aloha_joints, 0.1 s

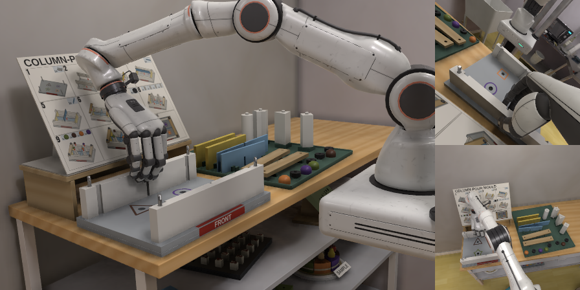R joints -19 56 51 -39 128 148, 645 202 90, 12 1 -99, -99 -8 -12, 26, tips 21 42 177, 30 90 179, 6 88 178, -18 86 173, -39 88 156. Torso joints 572. Base. Camera -218 1007 426, 60 -77 -23, -79 -61 -4
[-0.326, 0.977, 0.886, -0.674, 2.233, 2.589, 0.19, 0.021, 0.042, 0.177, 0.030, 0.090, 0.179, 0.006, 0.088, 0.178, -0.018, 0.086, 0.173, -0.039, 0.088, 0.156, 0.572, 0.000, 0.000, 0.000]

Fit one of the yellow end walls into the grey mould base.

[-0.326, 0.977, 0.887, -0.674, 2.233, 2.589, 0.23, 0.021, 0.040, 0.176, 0.030, 0.093, 0.178, 0.006, 0.092, 0.178, -0.018, 0.094, 0.173, -0.039, 0.095, 0.155, 0.572, 0.000, 0.000, 0.000]
